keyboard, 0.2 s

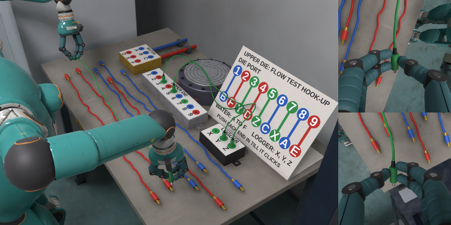R 3 795 687, 11 97 22, 98 -14 14, 7, tips 0 -14 144, 12 9 146, -12 10 146. L -390 796 1312, 8 94 -32, -64 -20 -74, 7, tips 0 12 143, 12 -12 145, -12 -11 145. Base. Camera 1830, 0 64 77, 100 0 0

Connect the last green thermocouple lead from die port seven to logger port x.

R> d13 r36 w11 i7 e7 x7 L> d24 r36 s3 k9 q5 l1 x7 index 0 1 0 middle 0 1 0
